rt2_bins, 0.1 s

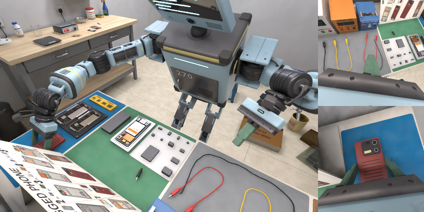R 772 -353 871, 51 0 -86, 1 -100 1, 77. L 457 305 1042, 58 -27 -77, -44 -90 -1, 0. Base. Camera 861 299 1452, -63 -44 -64, -57 82 0

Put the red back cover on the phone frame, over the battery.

0 128 128 130 128 128 128 87 128 128 128 128 128 128 255 128 128 128
